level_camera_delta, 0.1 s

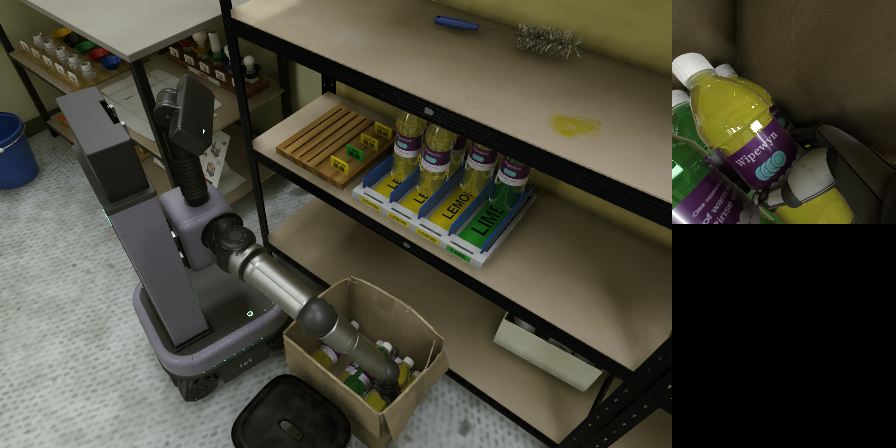R 135 1415 586, -40 85 33, 65 52 -55, 61, tips 13 3 105, 18 76 105, 3 77 105, -11 78 102. Base. Camera 1521, 0 74 67, 100 0 0

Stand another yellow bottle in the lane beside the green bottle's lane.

R499493504501500501483t502532496i500480499m501490499r501494500 B500500500
